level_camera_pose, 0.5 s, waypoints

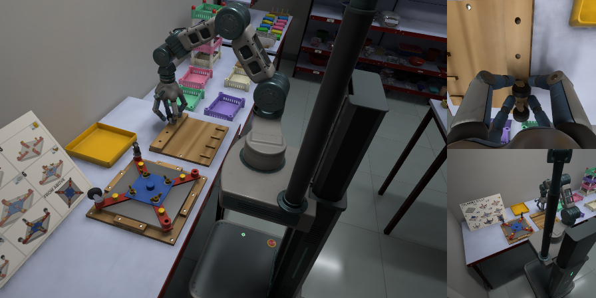R -160 696 1041, 6 100 -2, -48 4 88, 42, tips 0 -31 157, 31 0 157, 0 30 158, -31 0 158. Base. Camera 754, 6 63 77, 100 -9 0
R460674510506600498452504588042t500500500i500500500m500500500r500500500 B500500500

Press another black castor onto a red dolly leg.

R460675510505600498452504588033t500504500i496500500m500494500r505500500
